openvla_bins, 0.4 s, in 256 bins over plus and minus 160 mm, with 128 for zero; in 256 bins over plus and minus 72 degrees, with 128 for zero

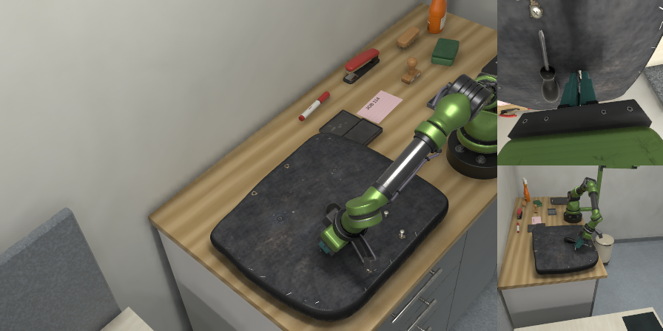R 177 173 1421, -19 39 90, -74 55 -40, 9. Camera 1271, -11 -69 -72

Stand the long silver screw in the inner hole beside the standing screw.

128 129 129 128 128 128 77
